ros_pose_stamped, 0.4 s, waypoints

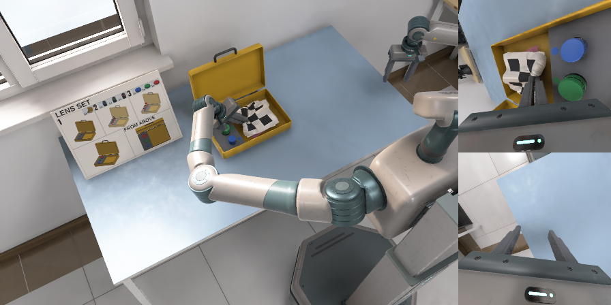R 504 -401 128, 0 0 -100, 50 87 0, 75. L 680 215 35, 0 -65 -76, 0 76 -65, 4. Base. Camera -238 726 1432, 49 -23 -84, -47 -88 -3
right_pose: {position: {x: 0.5040, y: -0.4008, z: 0.1284}, orientation: {x: -0.259, y: -0.966, z: -0.001, w: 0.001}}
right_gripper: {position: 0.0752}
left_pose: {position: {x: 0.6797, y: 0.2147, z: 0.0354}, orientation: {x: -0.003, y: 0.939, z: -0.344, w: 0.001}}
left_gripper: {position: 0.0039}
base: {forward: 0.0000, left: 0.0000, turn_left: 0.000}

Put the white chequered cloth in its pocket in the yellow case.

right_pose: {position: {x: 0.5041, y: -0.4005, z: 0.1286}, orientation: {x: -0.259, y: -0.966, z: -0.002, w: 0.001}}
left_pose: {position: {x: 0.6792, y: 0.2145, z: 0.0352}, orientation: {x: -0.003, y: 0.939, z: -0.344, w: 0.001}}
left_gripper: {position: 0.0299}
